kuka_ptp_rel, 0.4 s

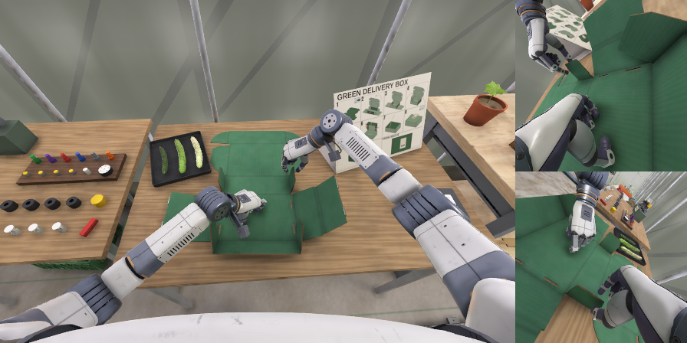R joints 49 22 -47 59 81 -75 -72, 603 -124 875, 1 0 -100, 0 100 0, 13, tips 15 27 124, 15 67 126, 6 44 74, -10 40 66, -21 39 59. L joints 16 22 -46 99 30 -56 -5, 459 21 799, 2 -1 -100, -64 77 -3, 25, tips 18 -19 106, 16 -74 108, 6 -44 74, -10 -40 66, -22 -39 60. Torso joints 787. Base. Head 0 53. Camera 119 0 1491, 61 0 -79, 0 -100 0

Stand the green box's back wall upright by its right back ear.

R: PTP_REL {A1 -0.08, A2 0.01, A3 0.02, A4 -0.14, A5 0.02, A6 0.07, A7 -0.20}
R: GRIP(12.8)
L: GRIP(22.7)
L: SET_thumb({thumb_x -1.1, thumb_y -1.1, thumb_z 0.0})
L: SET_index({index_x 0.1, index_y -1.1, index_z -0.1})
